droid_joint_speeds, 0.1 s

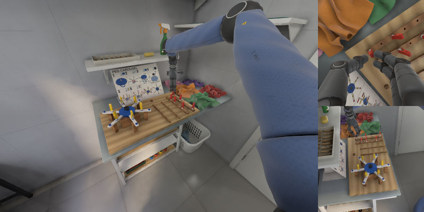R joints 120 17 -140 65 -72 44 -36, 959 -281 99, -7 -3 -100, -97 25 6, 13, tips 0 -19 176, 15 17 178, -15 17 178. Torso joints 483. Base. Head -10 35. Camera 144 -19 516, 80 -14 -58, -17 -99 0

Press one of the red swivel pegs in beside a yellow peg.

[-0.02, 0.01, 0.01, 0.01, 0.02, -0.03, 0.02, 0.91, 0.000, 0.000, 0.000, 0.000, 0.000, 0.000, 0.000, 0.000, 0.000, 0.000, 0.000, 0.000, 0.00, 0.00, 0.00]
